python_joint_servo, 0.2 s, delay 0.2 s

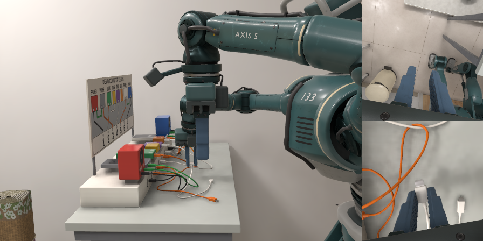R joints 86 58 -84 112 81 -101 134, 430 -293 60, 3 -19 -98, -99 -14 0, 16. L joints -23 116 46 111 120 -99 39, 364 330 242, 0 0 -100, 0 -100 0, 22. Torso joints 366. Base. Camera 336 993 392, 10 -99 -14, -100 -9 -3
right.servo_j([1.493, 1.017, -1.468, 1.954, 1.406, -1.757, 2.347])
right.gripper.move(0.016)
left.servo_j([-0.407, 2.032, 0.804, 1.931, 2.095, -1.722, 0.675])
left.gripper.move(0.022)
torso.move(0.366)
base.move(0.000, 0.000, 0.000)

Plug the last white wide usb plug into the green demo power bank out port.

right.servo_j([1.532, 1.063, -1.428, 1.948, 1.395, -1.728, 1.829])
right.gripper.move(0.000)
